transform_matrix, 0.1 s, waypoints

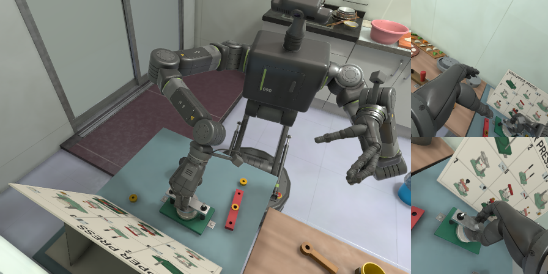R 640 -172 859, -1 -9 -100, 99 -17 1, 23, tips 15 25 124, 23 63 125, 7 64 125, -10 42 56, -22 42 51. L 534 158 1094, 55 -73 -40, -82 -57 -9, 96, tips 15 12 123, 21 -106 124, 4 -106 125, -13 -107 122, -28 -104 102. Camera 998 -26 1515, -68 -20 -71, -34 94 6
right matrix: 0.170 0.985 -0.006 0.640 0.981 -0.170 -0.092 -0.172 -0.091 0.010 -0.996 0.859; gripper: 0.023; thumb: 0.015 0.025 0.124; index: 0.023 0.063 0.125; middle: 0.007 0.064 0.125; ring: -0.010 0.042 0.056; little: -0.022 0.042 0.051
left matrix: 0.163 -0.819 0.550 0.534 -0.376 -0.567 -0.733 0.158 0.912 -0.088 -0.400 1.094; gripper: 0.096; thumb: 0.015 0.012 0.123; index: 0.021 -0.106 0.124; middle: 0.004 -0.106 0.125; ring: -0.013 -0.107 0.122; little: -0.028 -0.104 0.102

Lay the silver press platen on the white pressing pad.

right matrix: 0.160 0.987 -0.002 0.640 0.983 -0.160 -0.092 -0.172 -0.091 0.013 -0.996 0.836; gripper: 0.009; thumb: 0.018 0.050 0.117; index: 0.021 0.050 0.121; middle: 0.005 0.050 0.119; ring: -0.010 0.043 0.055
left matrix: 0.161 -0.819 0.551 0.534 -0.376 -0.567 -0.733 0.158 0.912 -0.089 -0.400 1.094
